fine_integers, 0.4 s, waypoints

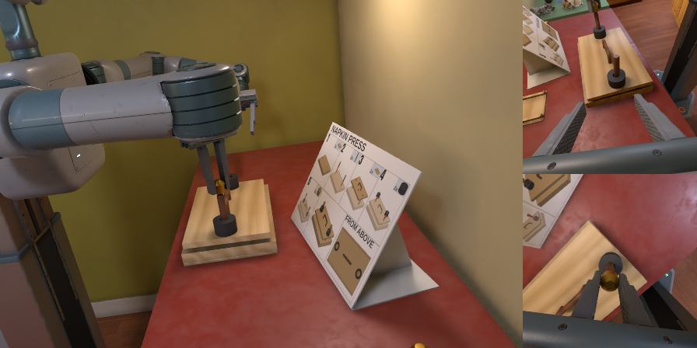R 432 -45 190, 0 0 -100, -79 -61 0, 29. L 474 410 196, -10 -76 -64, -99 14 0, 85. Base. Camera 557 -965 565, -2 93 -36, 99 -3 -14
43161,-4459,19018,-28180,13827,19,2924,47412,41008,19619,15651,-17927,7327,8486,0,0,0

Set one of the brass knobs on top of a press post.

43108,-3202,21351,-28196,13834,18,20,47414,41013,19614,15656,-17931,7320,8486,6,-13,-2
